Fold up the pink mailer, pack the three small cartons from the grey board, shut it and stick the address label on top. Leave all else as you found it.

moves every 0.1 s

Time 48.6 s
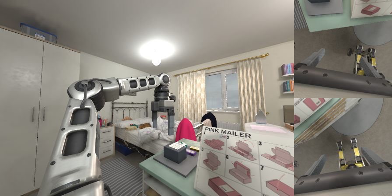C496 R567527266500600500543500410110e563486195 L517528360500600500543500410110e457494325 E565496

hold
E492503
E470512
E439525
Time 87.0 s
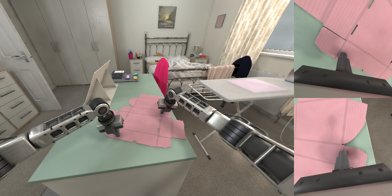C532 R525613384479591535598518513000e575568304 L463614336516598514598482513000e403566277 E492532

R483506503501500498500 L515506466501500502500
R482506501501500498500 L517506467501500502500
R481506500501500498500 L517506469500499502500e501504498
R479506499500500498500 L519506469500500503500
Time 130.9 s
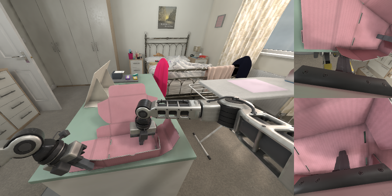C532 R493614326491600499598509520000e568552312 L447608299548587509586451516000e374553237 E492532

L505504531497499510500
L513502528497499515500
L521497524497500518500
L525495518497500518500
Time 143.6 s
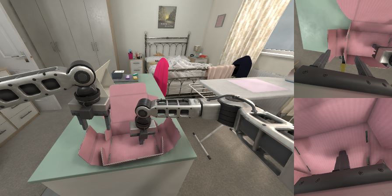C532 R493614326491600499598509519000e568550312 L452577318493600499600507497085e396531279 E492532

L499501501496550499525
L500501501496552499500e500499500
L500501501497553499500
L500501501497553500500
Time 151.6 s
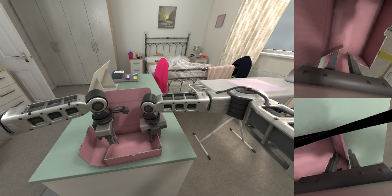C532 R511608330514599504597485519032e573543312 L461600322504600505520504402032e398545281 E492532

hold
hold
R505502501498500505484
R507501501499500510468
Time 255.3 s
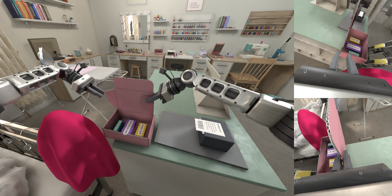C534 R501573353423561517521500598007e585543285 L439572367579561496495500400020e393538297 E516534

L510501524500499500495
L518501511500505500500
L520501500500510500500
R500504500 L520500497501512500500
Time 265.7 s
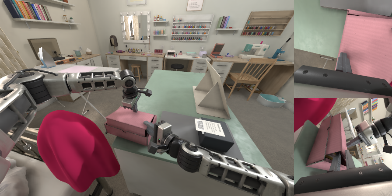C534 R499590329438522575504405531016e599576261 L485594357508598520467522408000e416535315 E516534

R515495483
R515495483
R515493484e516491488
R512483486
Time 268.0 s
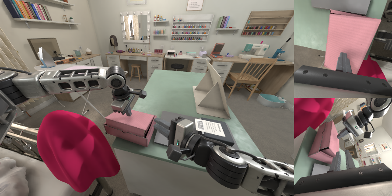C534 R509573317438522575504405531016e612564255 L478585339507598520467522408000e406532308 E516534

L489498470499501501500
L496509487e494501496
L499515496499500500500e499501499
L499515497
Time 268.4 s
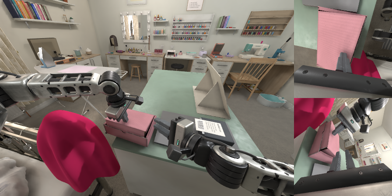C534 R509572317438522575504405531016e612564255 L476589333507598520466521408000e402532305 E516534

L499516497
L499517497
L498516497
L498514497
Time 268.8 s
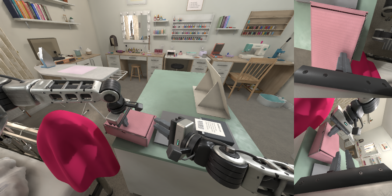C534 R509572317438522575504405531016e612564255 L475595332507598520466521408000e401534305 E516534

L499510498
L500504499
hold
hold
R512501500501508498514 L500479499
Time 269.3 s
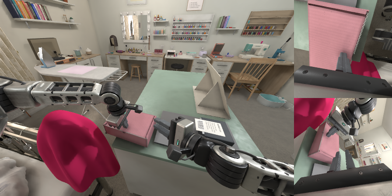C534 R509572317439522576504405530016e612564255 L475596332507598519466521408000e401535305 E516534

R525501500502515497500 L499461502
R530501499503518496500 L493464514
R530501500503519496500e500508493 L487481526
R529502500503519496500 L483490532
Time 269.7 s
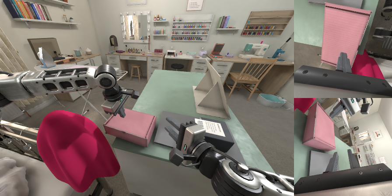C534 R522573317462521590506403525030e613568251 L471584339507598519466521408000e400531303 E516534

R530502499503518496500 L483491532
R530501498503518496500 L483490532
R531501499503519496500 L484491530
R530501499503519496500 L490494519
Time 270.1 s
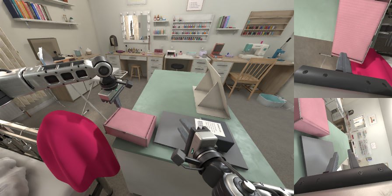C534 R535574316489519598506402520030e612572249 L464580352507598519467521408000e399531303 E516534

R530501498503518496500
R530501497503518496500e495507501
R530501497502519496500 L500500500
R530501497503519496500
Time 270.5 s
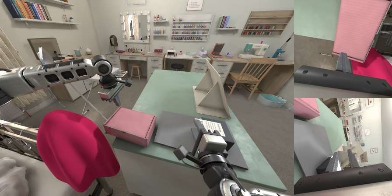C534 R548574315517515597505401514030e610575248 L464579352507598519466521408000e399530303 E516534

R528504497503517496500
R518517500501511497500
R508531504
R502538505
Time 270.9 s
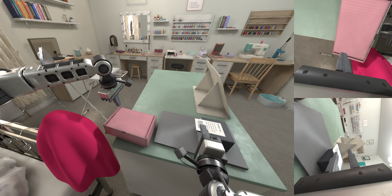C534 R555583316530512595504401512030e608579246 L464579352507598520466521408000e399530303 E516534

R502536505e499505492
R500523503e500502497
hold
hold
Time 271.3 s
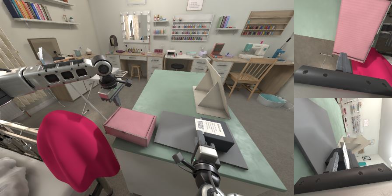C534 R555591317530512595504401512030e608581244 L464579352507598520466521408000e399530303 E516534

hold
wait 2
R501499499
hold
R500500500
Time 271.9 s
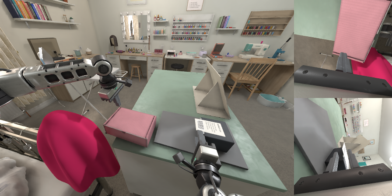C534 R555591317530513595504401512030e608581244 L464579352507598520466521408000e399530303 E516534

hold
hold
R503500508
R505501515
R506502519
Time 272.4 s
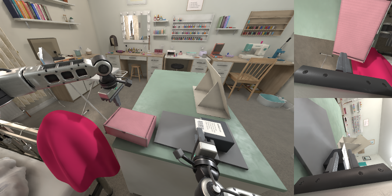C534 R556591321530513595504401512030e608580245 L464579352507598520466521408000e399530303 E516534

R505501519
R506501519
R506501517
R504501510500501500500
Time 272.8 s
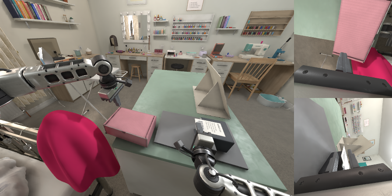C534 R559591328530512595504401512030e608579247 L464579352507598520466521408000e399530303 E516534

hold
hold
R500500500500500500470
hold
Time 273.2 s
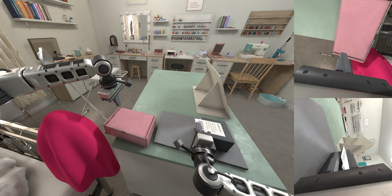C534 R559591329531512594504401512009e608579247 L464579352507598520466521408000e399530303 E516534

hold
hold
R499499500
R500493500
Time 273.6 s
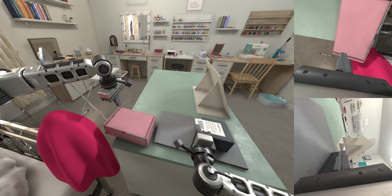C534 R559591329531512594504401512000e607579247 L464579352507598520466521408000e399530303 E516534

R500487499e504493503
R502484499
R503485499
R504485499
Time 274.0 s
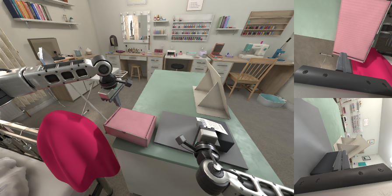C534 R560585328531513594504401512000e609576248 L464580352507598520466521408000e399531303 E516534

R505482499
R508471498
R511462497
R507472497
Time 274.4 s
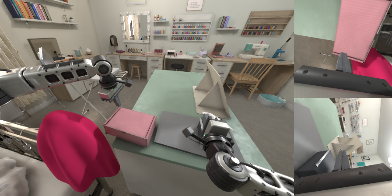C534 R563572327531512594504401512000e612571248 L464580352507598520466521408000e399531303 E516534

hold
hold
hold
hold
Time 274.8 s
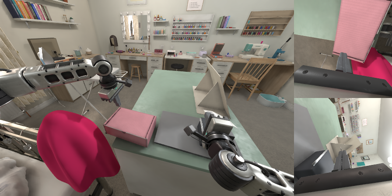C534 R563571327531512594504401512000e613570248 L464580352507598520466521408000e399531303 E516534

hold
R500501500
Re502497501
hold
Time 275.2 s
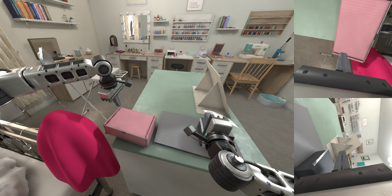C534 R563571327531512594504401512000e613570248 L464580352507598520466521408000e399531303 E516534

hold
hold
R485500502498492499500 L502499501495500498500
R470500504496484498500 L503498502490501496500
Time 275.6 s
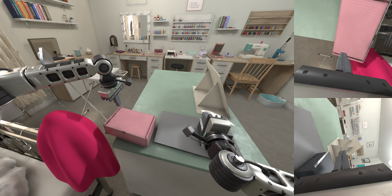C534 R559571328523514596502401514000e613569249 L465579353509598515467517407000e400531303 E516534

R464500504495482497500 L503498503488501494500
R463500503494482497500 L503498502488501494500
R463500503494481498500 L503498502488501495500
R464500503494481498500e500488511 L503498502489501495500e509498507
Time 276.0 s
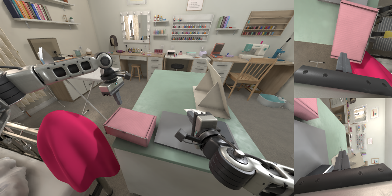C534 R544571329498522598493403521000e613567252 L466578354518598497466503406000e403531306 E516534

R464500503494481497500e499486513 L502498501493500497500
R464500502495481497500e498487512 L501499501498500499500
R464500502495482498500
R464500502494482498500
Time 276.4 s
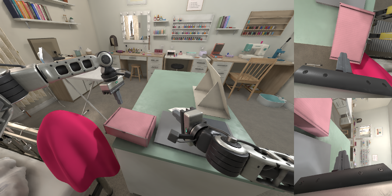C534 R528571330473530592483405526000e612562257 L466578354519598493466500406000e404530307 E516534

R464500501494481497500
R465500501495481497500
R465500501495482498500
R465500500494482498500
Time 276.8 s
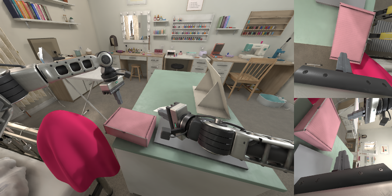C534 R512571330451538578472408527000e609555265 L466578354519598493466500406000e404530307 E516534

R465500500494481497500
R466500500494481497500
R466500499494482497500
R466500499494482497500e481466521
